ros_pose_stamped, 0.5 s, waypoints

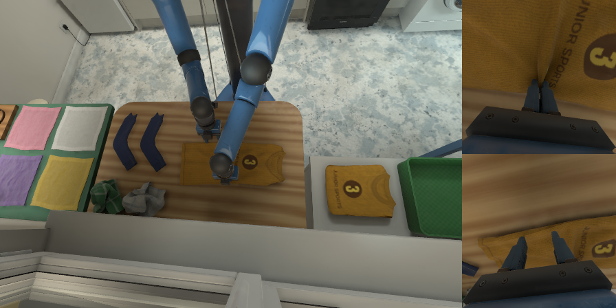R 482 -76 195, 13 0 -99, 1 100 0, 51. L 643 -3 154, 0 -2 -100, 1 100 -2, 8. Base. Camera 821 124 1028, -31 -13 -94, -6 99 -12
right_pose: {position: {x: 0.4820, y: -0.0760, z: 0.1947}, orientation: {x: 0.004, y: 0.998, z: -0.001, w: 0.063}}
right_gripper: {position: 0.0505}
left_pose: {position: {x: 0.6425, y: -0.0025, z: 0.1544}, orientation: {x: -0.004, y: -1.000, z: 0.009, w: 0.001}}
left_gripper: {position: 0.0084}
base: {forward: 0.0000, left: 0.0000, turn_left: 0.000}

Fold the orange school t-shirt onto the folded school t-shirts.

right_pose: {position: {x: 0.4837, y: -0.0399, z: 0.1910}, orientation: {x: 0.004, y: 0.998, z: -0.002, w: 0.055}}
left_pose: {position: {x: 0.6414, y: 0.0002, z: 0.1561}, orientation: {x: -0.005, y: -0.995, z: 0.102, w: -0.003}}
left_gripper: {position: 0.0083}
base: {forward: 0.0000, left: -0.0002, turn_left: 0.000}
